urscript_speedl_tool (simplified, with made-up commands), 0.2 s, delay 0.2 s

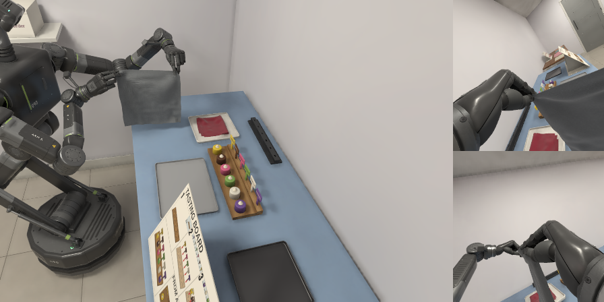R -439 622 1191, 72 -3 69, 48 -69 -53, 0, tips 15 45 124, 25 48 125, 6 48 126, -10 43 56, -22 42 51. L -189 632 1267, 28 79 -54, -43 61 67, 0, tips 17 -48 124, 27 -53 126, 5 -40 121, -10 -43 56, -22 -42 51. Base. Camera 1770, 5 66 75, 100 -7 0

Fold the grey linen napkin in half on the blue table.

right: speedl(in_tool([0.001, -0.005, 0.000, -0.01, 0.01, 0.00]), a=5)
right: rq_move(253)
right: set_thumb([0.000, 0.000, 0.000])
right: set_index([0.000, 0.000, 0.000])
right: set_middle([0.000, 0.000, 0.000])
right: set_ring([0.000, 0.000, 0.000])
right: set_little([0.000, 0.000, 0.000])
left: speedl(in_tool([-0.001, 0.003, -0.004, -0.02, -0.04, 0.00]), a=5)
left: rq_move(254)
left: set_thumb([0.000, 0.000, 0.000])
left: set_index([0.000, 0.000, 0.000])
left: set_middle([0.000, 0.000, 0.000])
left: set_ring([0.000, 0.000, 0.000])
left: set_little([0.000, 0.000, 0.000])
set_base([0.000, 0.000, 0.00])
